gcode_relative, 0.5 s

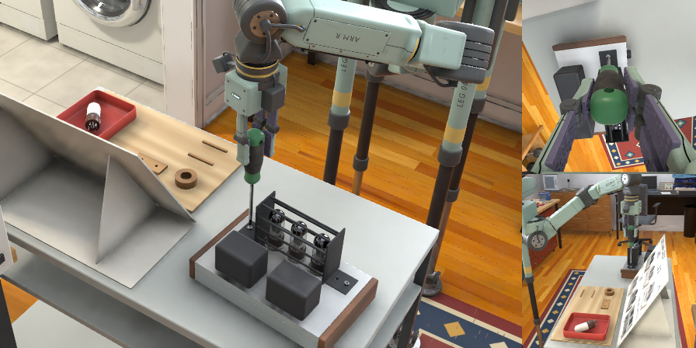R 724 -75 232, 0 0 -100, -95 30 0, 31. Base. Camera 1631 356 1037, -69 -32 -65, -45 89 4

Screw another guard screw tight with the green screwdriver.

G91 G1 X2.5 Y0.1 Z-0.5 A0.1 B0.2 C63.0 S19.4
